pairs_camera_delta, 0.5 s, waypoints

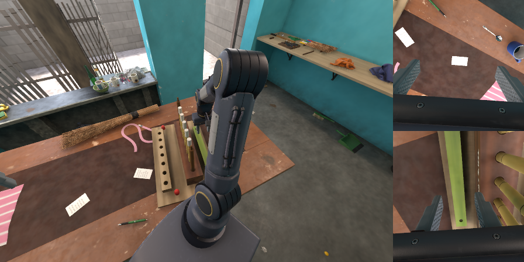R 37 -3 777, 0 65 76, -97 19 -16, 46. L -450 148 283, 0 64 77, -66 58 -48, 110. Base. Head -49 50. Camera 830, 0 -64 -77

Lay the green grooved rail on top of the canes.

R: position x=+4 y=+113 z=+156 rotation rx=+0.3 ry=-0.1 rz=+0.0 | L: position x=+0 y=+0 z=+0 | base forward=+0 left=+0 turn_left=+0.0
